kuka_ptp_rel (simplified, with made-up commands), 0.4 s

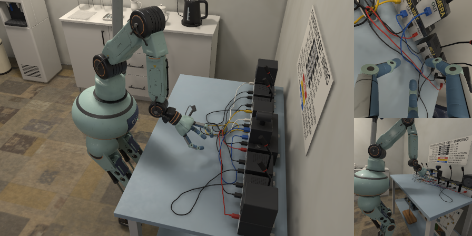R joints 29 33 137 -34 -54 67, 465 -160 111, 82 1 -57, 30 -87 40, 60, tips 0 -38 146, 33 19 147, -33 19 147. Torso joints 286. Base. Camera 596 -1158 1027, -20 76 -62, 97 25 0

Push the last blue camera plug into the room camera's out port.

PTP_REL {A1 2.80, A2 0.30, A3 -0.82, A4 -3.29, A5 0.12, A6 0.90}
GRIP(60.1)
